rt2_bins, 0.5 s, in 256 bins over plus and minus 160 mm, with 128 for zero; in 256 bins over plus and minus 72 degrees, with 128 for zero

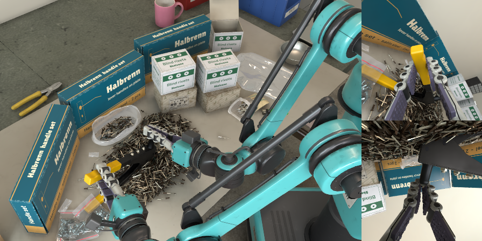R 673 -42 90, 74 -64 -22, 67 66 35, 4. L 783 111 105, 49 -86 -14, -23 -28 93, 21. Camera 631 619 870, -4 -67 -74, -100 1 4

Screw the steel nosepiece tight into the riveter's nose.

0 127 127 128 132 133 113 255 128 128 128 128 128 128 255
